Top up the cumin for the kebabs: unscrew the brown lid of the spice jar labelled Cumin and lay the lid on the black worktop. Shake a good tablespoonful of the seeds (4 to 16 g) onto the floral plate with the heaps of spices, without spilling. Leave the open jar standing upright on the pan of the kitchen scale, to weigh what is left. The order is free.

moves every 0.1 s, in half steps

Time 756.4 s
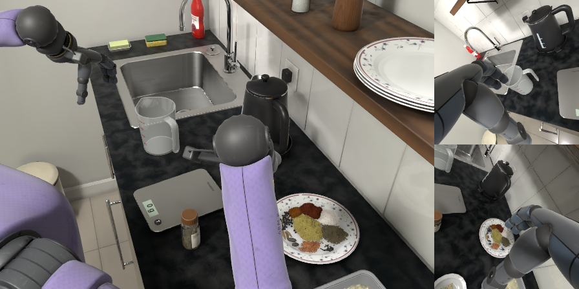C537 R512624384500600499542501591082t517489604i526592607m507592607e506632311 L430614458500600500458500409083t517511604i526408607m507408607e347588456

R496496498 L496498498
R496492498 L496492498
R496480498e501486503 L495480496e511508505
R495464496e499472502 L495464496e515506507
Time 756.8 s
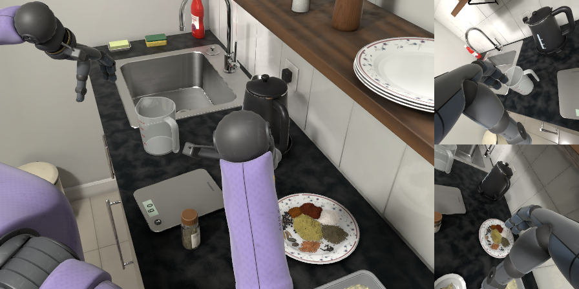C537 R512621384500600499542501591082t517489604i526592607m507592607e506631311 L430611458500600500457500409083t517511604i526408607m507408607e348588456

R495452496e499456497 L496452498501500498500e514496502
R496448498e500448496 L496448498e514490498
R496452500e498450495 L496454498e513486495
R496458498e498456495 L496458498e511484496
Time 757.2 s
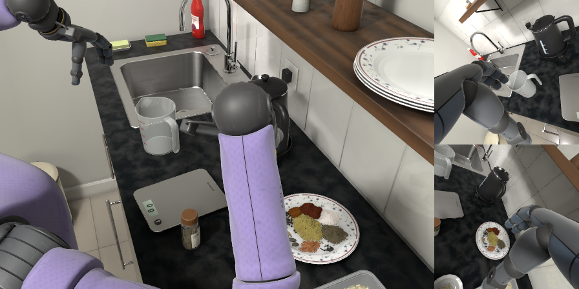C537 R512611384500600499542501591082t517489604i526592607m507592607e506620311 L430601458501600500457500409083t517511604i526408607m507408607e350586456

R496460498e498460495 L496462498e511482496
R498458499e498456495 L496458498e509478495
R498458499e498454495 L497458501e511478494
R496456500e498454495 L497458501e511480494
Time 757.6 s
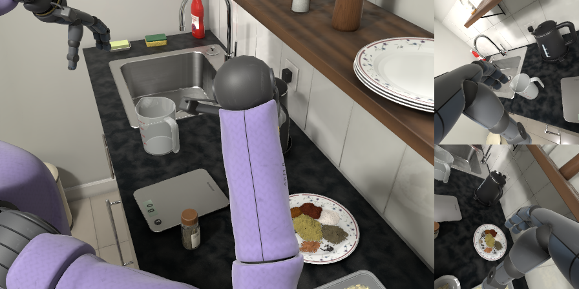C537 R512602384500600499542501591082t517489604i526592607m507592607e506611310 L430592458501600500458500409083t517511604i526408607m507408607e352581455

R496458500e499456497 L497460501e513484495
R497464501e498466499 L496466500e512488497
R498476499e500482504 L496478498e512500499
R496490498 Le514510498
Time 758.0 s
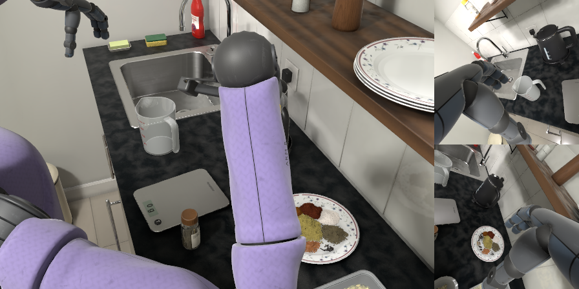C537 R512596384500600499542501591082t517489604i526592607m507592607e505604310 L430586458501600500458500409083t517511604i526408607m507408607e354579455

L498498499
hold
hold
hold
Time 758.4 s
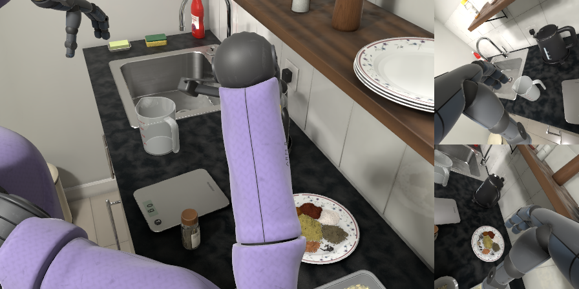C537 R512596384500600499542501591082t517489604i526592607m507592607e506604310 L430586458500600500457500409083t517511604i526408607m507408607e355580455

R495506502501498503500t500504501i500495500m500495500 L496504498502508501500t500496501i500505500m500505500e492494503
R494518508503496508500 L499512497504518500500e482496510
R494528513503496512500i500495500m500495500 L502518496504526500500i500505500m500505500e472496513
R494530513502496514500t500504501i500499500m500499500 L504522495505530498500t500495501i500505500m500505500e472494513
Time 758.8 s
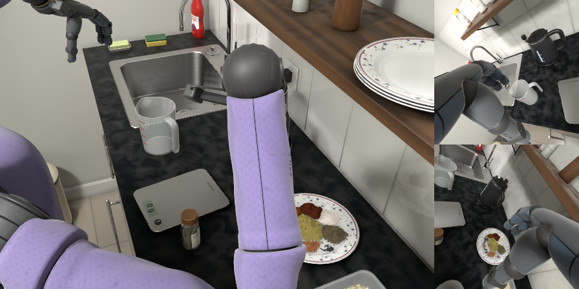C537 R511601386493600501540502592078t517493605i526587607m507587607e505608312 L431590458500600503445503417078t517507605i526413607m507413607e352579456

R493538515503494517500t500508502i500496501m500498501 L504526495507536499500t500495501i500502500m500501500e466500515
R492542518502492519500t500503500i500497500m500497500 L504530495509544500500t500487502i500508501m500504501e470512517
R491550520503492521500t500506501i500495500 L507536494509550500500t500496501i500503500m500501500e472524518
R490556522504492524500t500511501i500491500m500496500 L507540494510552498500t500491501i500508500m500504500e474536519
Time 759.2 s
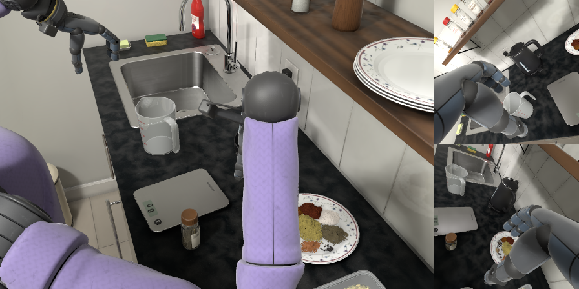C537 R510612391478598502534505594069t517499606i526584607m507584607e504618314 L433597457503600509420508440065t517498607i526418607m507417607e345581460

R490562526505490527500t500498500i500501500m500501500 L507540494510554498500t500502500i500501500m500500499
R489566528505488527500t500496499i500501500m500501500 L507540494512556499500t500495500i500505500m500502500
R489570528506488529500 L507540494512556499500t500506499i500498500m500498500
R488572530505490531500 L507542494510554498500
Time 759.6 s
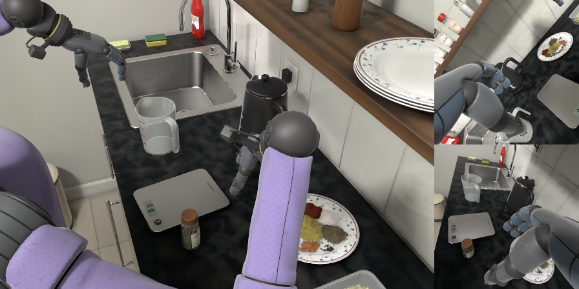C537 R507627397457590503525508597070t517497606i526584607m507584607e501630318 L436607456509598515403512479063t517498607i526419607m507419607e340591463

R488574530505490531500 L507540494510554498500i500497500m500497500
R488572530506488529500 L507540494512554499500t500503499
R488572530506488529500 L506540496512556499500
R488572530506490529500 L508542497512556499500
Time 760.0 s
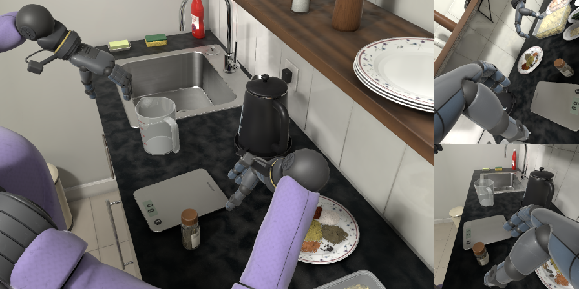C537 R505644404437577502514509599071t517497606i526584607m507584607e496640323 L438616456517597518403513521070t517502606i526417607m507417607e339599464

R488574532506490529500 L508540497512556499500
R488574532506488529500 L507540494512554499500
R486570531506488529500 L507542494512554499500
R487570529504490528500 L506542496512556499500
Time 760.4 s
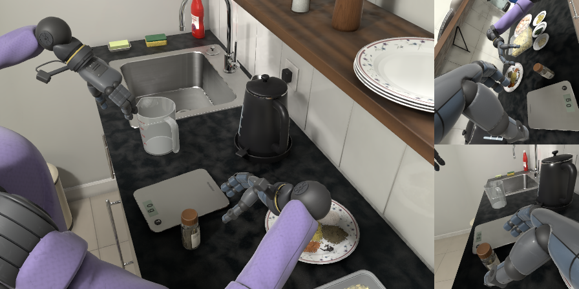C537 R502660411421561499504506600071t517497606i526584607m507584607e492648332 L441626455525595517420511559070t517502606i526417607m507417607e342607463

R486564526505490527500 L506540496512556499500
R485560524504490524500 L508538497512554497500
R485552522503492521500 L508536497512552497500
R488548521504494520500 L506534496512548499500
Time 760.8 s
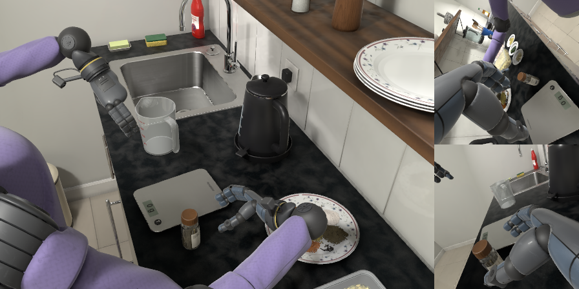C537 R499671416412547495497504600071t517497606i526584607m507584607e488651343 L443634455532594514445506584070t517502606i526417607m507417607e349611459

R490540517504494515500 L504528495509540500500
R489534515502494514500 L503524497507534499500
R491528511503496512500 L501518498507528499500
R491522509502498510500 L501514498504520500500e519486491
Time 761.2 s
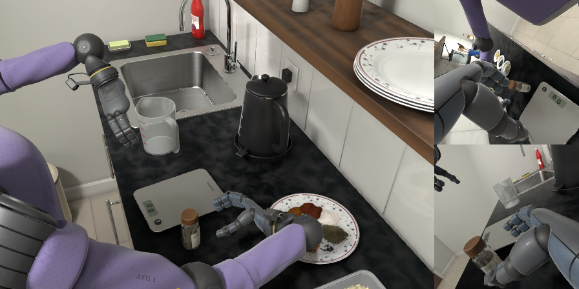C537 R498680420407535493492500600071t517497606i526584607m507584607e487650353 L445640454536593510471501596070t517502606i526417607m507417607e356612455

R492510503500498504500 L499506497503512499500
hold
R496496498
hold
hold
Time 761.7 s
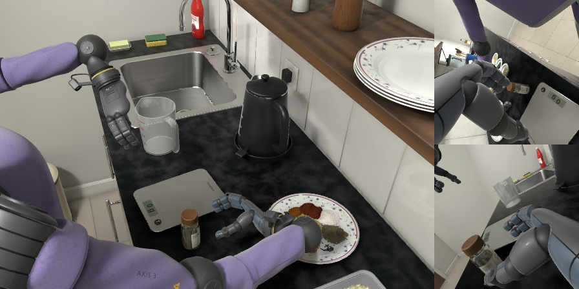C537 R497681420406534492492500600071t517497606i526584607m507584607e487650355 L445641454536593509474500597070t517502606i526417607m507417607e357611455

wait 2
R495496497 L495496497
R493494497 L493496497
hold
R496494498
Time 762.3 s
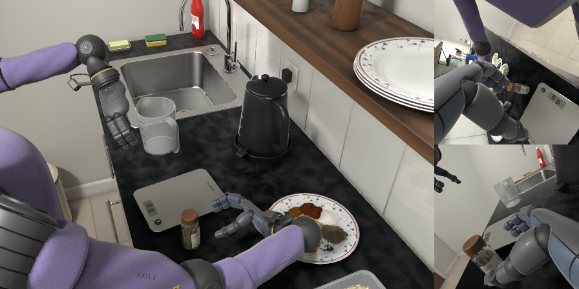C537 R497681420406534492492500600071t517497606i526584607m507584607e487650354 L444641454536593509474500597070t517502606i526417607m507417607e356611456

hold
hold
R478504499t500505500i500496500m500496500 L496496498
R460510501
R445518501i500496500m500496500
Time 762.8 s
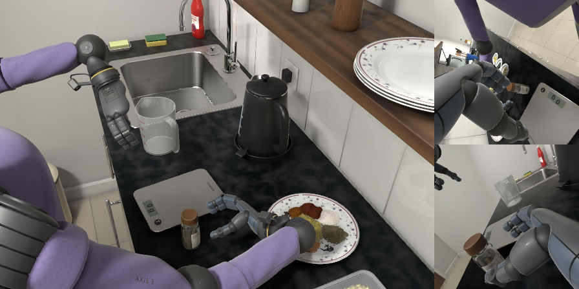C537 R493682420406534492492500600066t517500606i526581607m507581607e485653352 L445641454536593509474500597070t517502606i526417607m507417607e356611456

R437520498t500504500i500496500m500496500
R434522496t500504500i500496500m500496500
R434522494t500504500i500496500m500496500
R441520495t500504500i500495500m500495500
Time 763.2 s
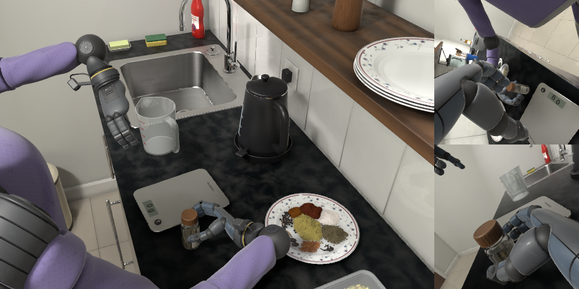C537 R480688420406534492492500600057t517504606i526577607m507577607e477661345 L444641454536593509474500597070t517502606i526417607m507417607e356611456

R452516495t500504500i500495500m500495500
R464510497t500504500i500495500m500495500
R473506496t500504500i500495500m500495500
R486500498t500504500i500495500m500495500
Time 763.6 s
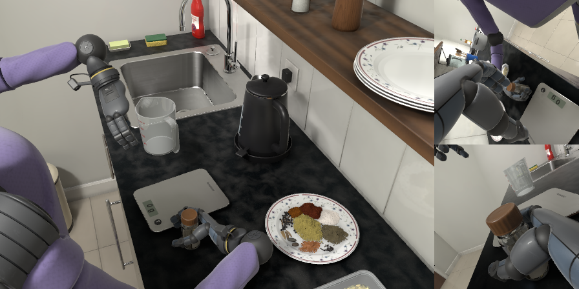C537 R472691419406534492492500600047t517508606i526571607m507571607e472665342 L444641454536593509474500597070t517502606i526417607m507417607e356611455

R494498499t500499500i500495500m500495500
Ri500495500m500495500
Ri500494500m500494500
Ri500494500m500494500
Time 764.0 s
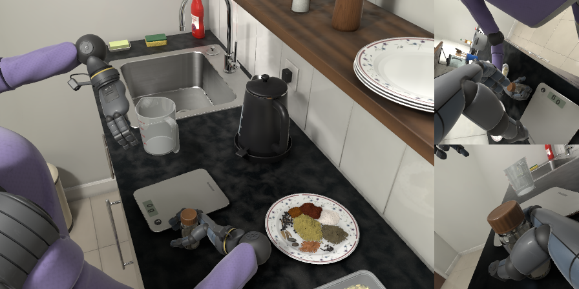C537 R471691419406534492492500600041t517508606i526565607m507565607e472665342 L444641454536593509474500597070t517502606i526417607m507417607e356611455

Ri500494500m500494500
Ri500494500m500494500
Ri500494500m500494500
Ri500494500m500494500
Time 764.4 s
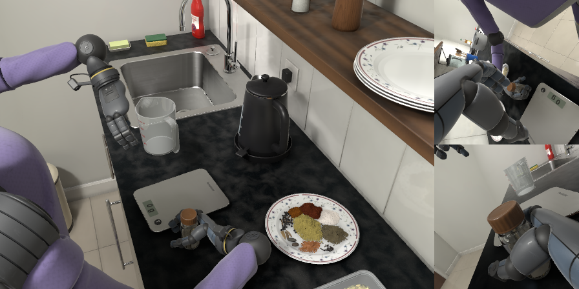C537 R471691419406534492492500600035t517507606i526558607m507558607e472665342 L444641454536593509474500597070t517502606i526417607m507417607e356611455

Ri500494500m500494500
Ri500494500m500494500
Ri500494500m500494500
Ri500494500m500494500
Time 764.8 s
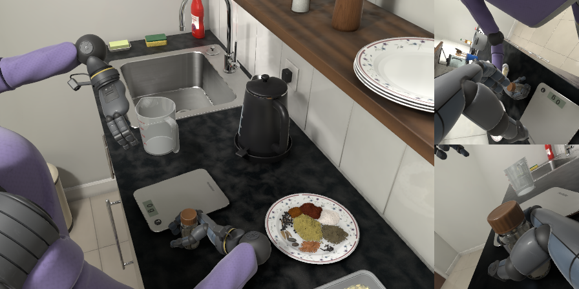C537 R471691419406534492492500600029t517507606i526552607m507552607e472665342 L444641454536593509474500597070t517502606i526417607m507417607e356611455

Ri500494500m500494500
Rt500505500i500499500m500499500
Rt500513499i500495497m500497498
Rt500509500i500498500m500498500
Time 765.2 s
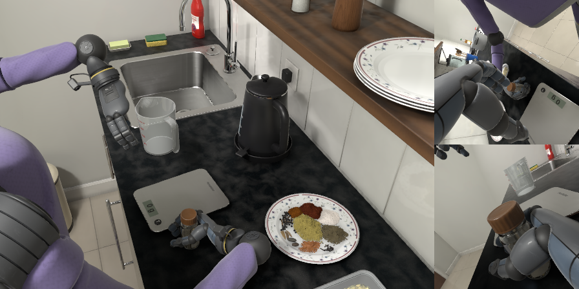C537 R471691419406534492492500600019t517511606i526547607m507547607e472665342 L444641454536593509474500597070t517502606i526417607m507417607e356611455

Rt500509500
Rt500506499i500499499m500501500
Rt501516497i500492495m500496497
Rt502524493i500485491m500492495
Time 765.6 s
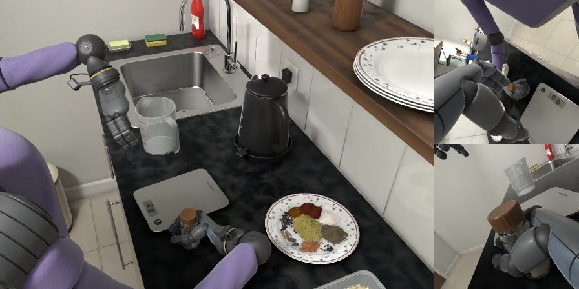C537 R471691419406534492492500600007t517521605i526544606m507544606e472665342 L444641454536593509474500597070t517502606i526417607m507417607e356611455

Rt502524492i500484490m500491495
Rt501520493i500484491m500491496
hold
Rt501516495i500487493
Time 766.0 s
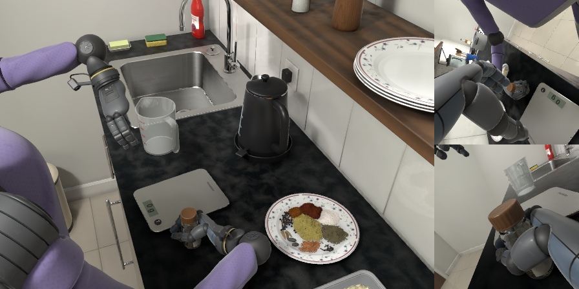C537 R471691419406534492492500600000t518530603i526539603m507539603e472665342 L444641454536593509474500597070t517502606i526417607m507417607e356611455

R498498499m500494498
hold
hold
hold
R495484502
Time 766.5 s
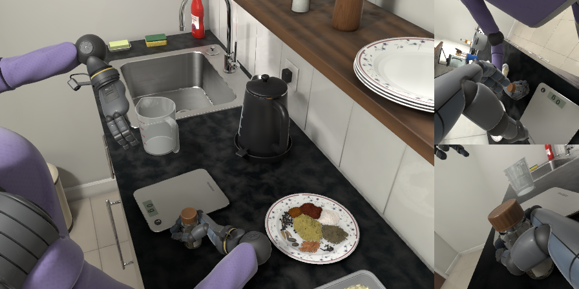C537 R471691419406534492492500600000t518529603i526539603m507539603e472665342 L444641454536593509474500597070t517502606i526417607m507417607e356611455

R492468507499498497500
R489452515500496496500
R484446521501494494500
R474452537501488489500
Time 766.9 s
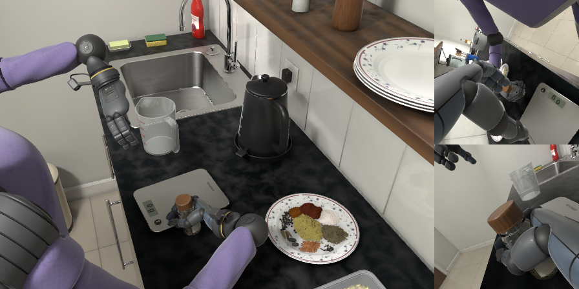C537 R469682423408538489488500599000t518530603i526538603m507538603e473664343 L444641454536593509474500597070t517502606i526417607m507417607e356611455

R463464556500484485500
R456474572502480481500
R451482579503478479500
R451486577501480478500t501517494i500490494
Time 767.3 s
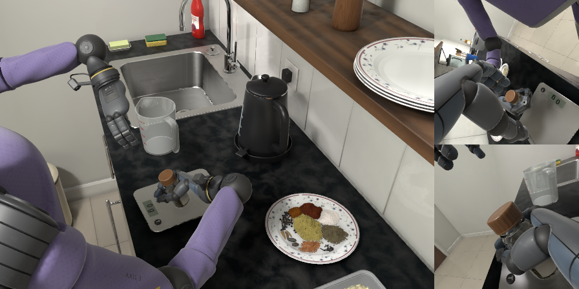C537 R460678439417550475473502596000t518530603i526538603m507538603e474660358 L444641454536593509474500597070t517502606i526417607m507417607e356611455

R455490569500482480500
R460492559501484483500
R466492550502486486500
R472492542501488487500
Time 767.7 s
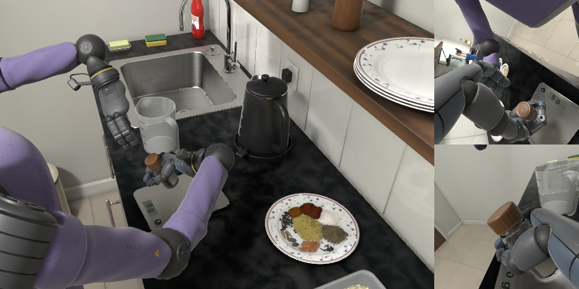C537 R453677451427559466462506592000t517530603i526538603m507538603e472653374 L444641454536593509474500597070t517502606i526417607m507417607e356611456

R477494531502492490500
R486496516501496494500
hold
hold
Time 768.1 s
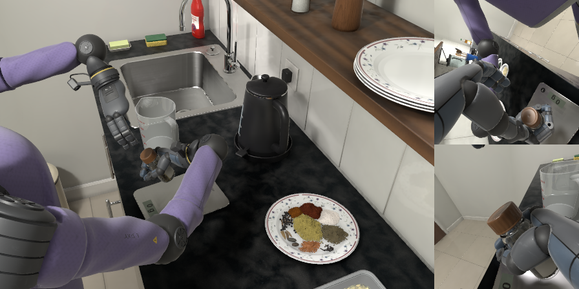C537 R451677455430562464459507591000t517530603i526538603m507538603e470650380 L444641454536593509474500597070t517502606i526417607m507417607e356611456

hold
hold
hold
L503506499t500497500i500503500m500503500
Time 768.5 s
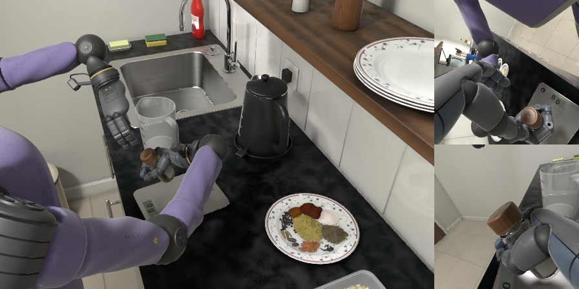C537 R451677455430562464459507591000t517530603i526538603m507538603e470650380 L444641454536593509474500597070t517502606i526417607m507417607e356611456

L510516498t500495500i500504500m500504500e515494491
L514526498i500504500m500504500e520492490
L518530499t500496500i500504500m500504500e525494485
L517536501t500496500i500504500m500504500e528498482
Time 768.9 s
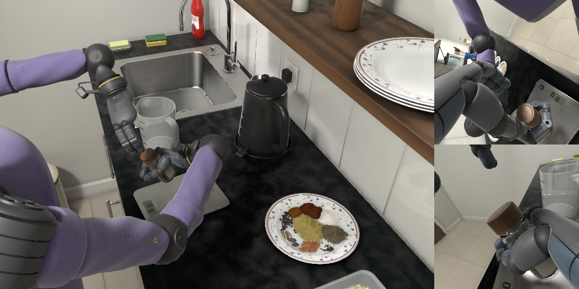C537 R451677454430562464459507591000t517530603i526538603m507538603e470649380 L448647454536593509474500597060t517497606i526422607m507422607e359610453

L517536501t500496500i500505500m500505500e529500480
L514538502t500496500i500505500m500505500e532500479
L514536502t500496500i500505500m500505500
L511528501t500496500i500505500m500505500
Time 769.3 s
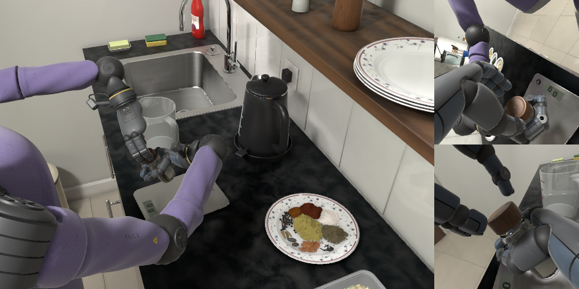C537 R451677455430562464459507591000t517530603i526538603m507538603e470650380 L453656455536593509474500597050t517493606i526427607m507427607e365610449

L507524499t500496500i500505500m500505500
L503516499t500501500i500505500m500505500
Rt500516494i500491495m500495497 L501510498i500505500m500505500
Li500505500m500505500
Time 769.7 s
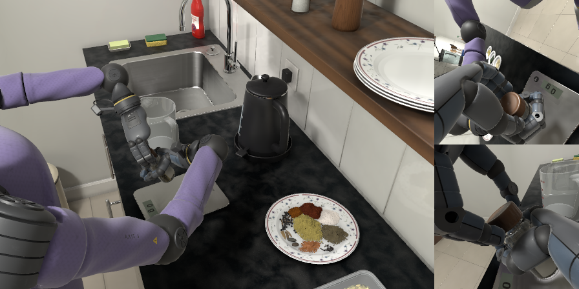C537 R451677454430562464459507591000t517530602i526538603m507538603e470650380 L454660456536593509474500597044t517492606i526433607m507433607e369612446

Li500506500m500506500
L495496497i500506500m500506500
Li500506500m500506500
Li500506500m500506500
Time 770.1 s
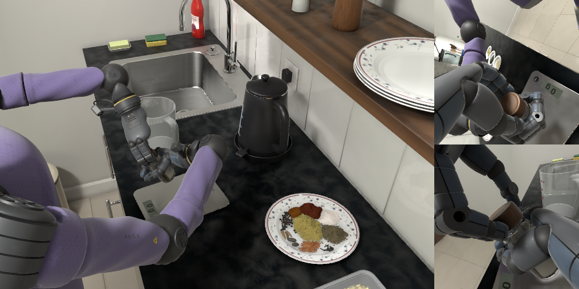C537 R451677455430562464459507591000t517530602i526538603m507538603e470650380 L454660456536593509474500597038t517493606i526440607m507440607e369612445

Li500501500m500506500
Lm500506500
Lm500507499
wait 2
Li500498499
Lm500507499
hold
Lt500491500i500506498m500504499
Lt501481498i500512496m500507498
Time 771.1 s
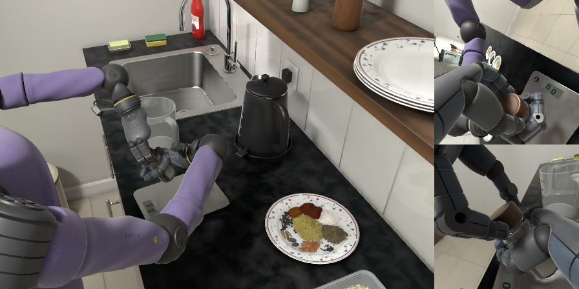C537 R451677455430562464459507591000t517530602i526538603m507538603e470649380 L454660455536593509474500597033t517491606i526442607m507442607e369612445

Lt502471494i500519492m500511496
Lt502470493i500521490m500512495
Lt502470493i500523490m500514495
L495498497500498500500
L496496498496490500500t503470493m500514495
